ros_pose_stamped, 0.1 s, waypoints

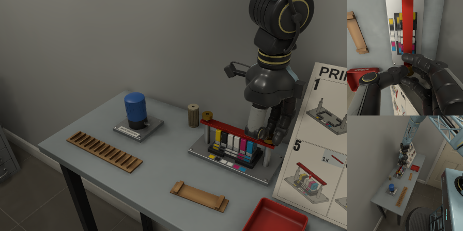R 538 -509 109, 4 0 -100, 98 -22 4, 9, tips 0 -5 164, 30 1 171, 0 27 179, -30 -1 171. Camera -22 -605 536, 71 42 -56, 47 -88 -6
pose: {position: {x: 0.5380, y: -0.5092, z: 0.1088}, orientation: {x: 0.779, y: 0.626, z: 0.015, w: 0.014}}
gripper: {position: 0.0087}
thumb: {thumb_x: 0.0000, thumb_y: -0.0048, thumb_z: 0.1640}
index: {index_x: 0.0303, index_y: 0.0006, index_z: 0.1708}
middle: {middle_x: 0.0000, middle_y: 0.0272, middle_z: 0.1788}
ring: {ring_x: -0.0303, ring_y: -0.0006, ring_z: 0.1711}

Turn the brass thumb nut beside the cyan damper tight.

pose: {position: {x: 0.5398, y: -0.5111, z: 0.1082}, orientation: {x: 0.782, y: 0.623, z: 0.015, w: 0.014}}
gripper: {position: 0.0000}
thumb: {thumb_x: 0.0000, thumb_y: 0.0153, thumb_z: 0.1469}
index: {index_x: 0.0303, index_y: 0.0003, index_z: 0.1707}
middle: {middle_x: 0.0000, middle_y: 0.0070, middle_z: 0.1726}
ring: {ring_x: -0.0303, ring_y: 0.0006, ring_z: 0.1689}
